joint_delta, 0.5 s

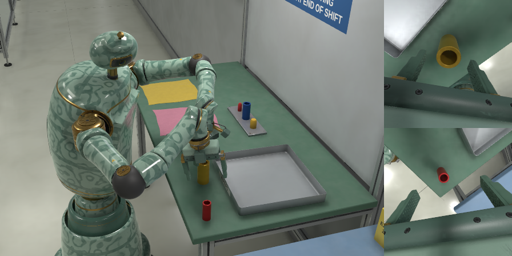R joints 106 57 -75 119 131 -122 14, 492 -249 173, 19 1 -98, 98 -1 19, 110. L joints 118 2 -100 90 133 -96 80, 464 -57 109, 0 0 -100, -57 -82 0, 76. Torso joints 213. Base. Camera 598 -1438 1048, -11 86 -50, 99 13 0

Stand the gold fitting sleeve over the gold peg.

L453497477507437536499465 B500500500
